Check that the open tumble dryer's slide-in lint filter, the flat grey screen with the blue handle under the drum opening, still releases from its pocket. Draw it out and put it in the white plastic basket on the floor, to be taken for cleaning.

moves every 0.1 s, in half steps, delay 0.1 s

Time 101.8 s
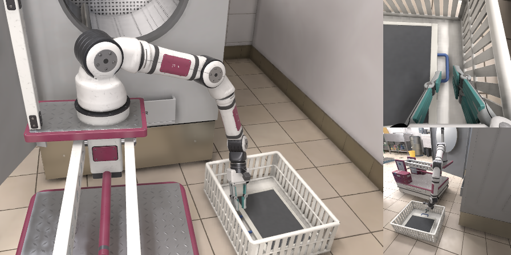C532 R567771547510588454406493468025e526640565

R490396545500500500517
R491396541
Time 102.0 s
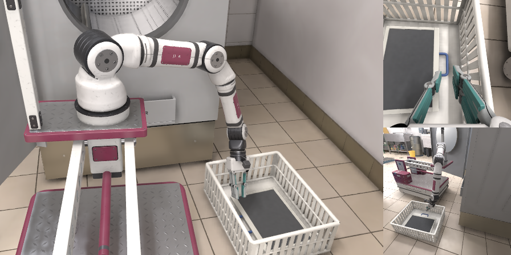C532 R566760552510588454406494468025e527628570

R493394535499500502540
R493400529499502502531
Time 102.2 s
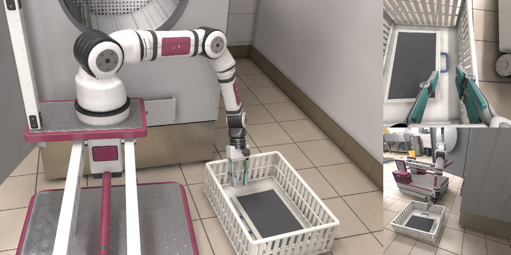C532 R565749556510588454406494468049e526617574

R495408523499502502518
R497430516
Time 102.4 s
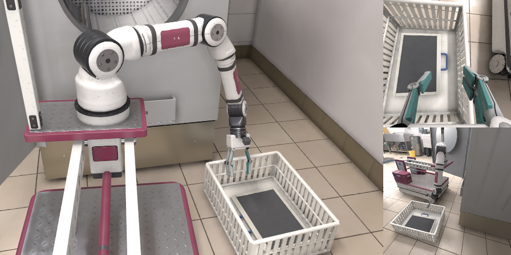C532 R565741559510588454406494468068e525607576

R499454510
R499476504
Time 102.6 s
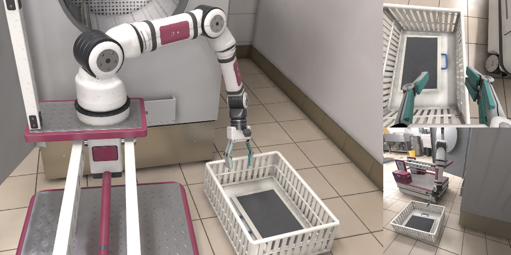C532 R565732561509588454405493468080e524600576

hold
hold
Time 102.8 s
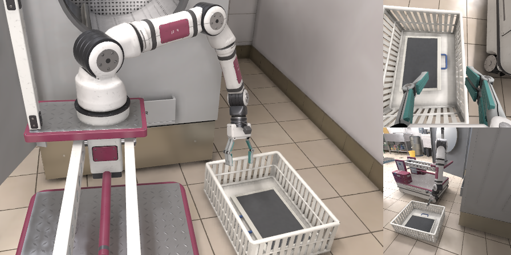C532 R564731561509588454405493468080e524597576

hold
hold
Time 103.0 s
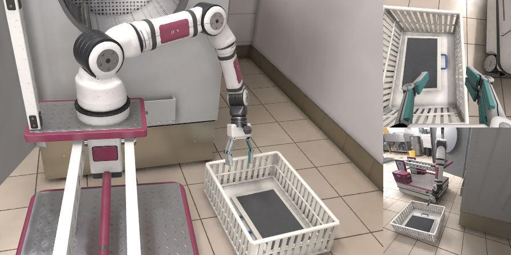C532 R565731561509588454405493468080e524597576

hold
hold
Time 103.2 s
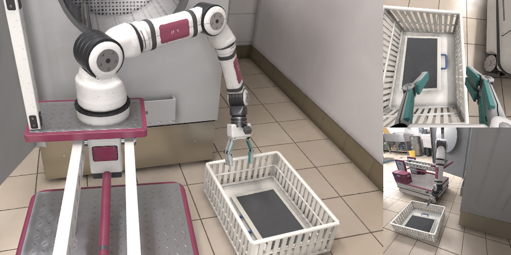C532 R565731561509588454405493468080e524597576

hold
hold
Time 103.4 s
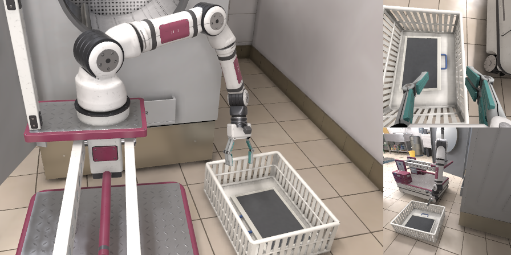C532 R565731561509588454405493468080e524597576

hold
hold
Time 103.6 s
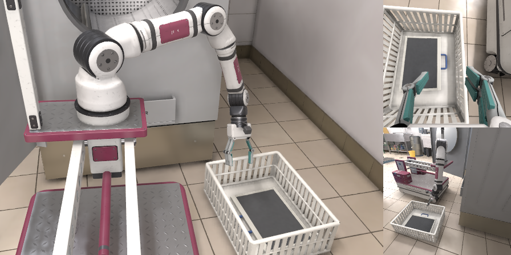C532 R565731561509588454405493468080e524597576

done
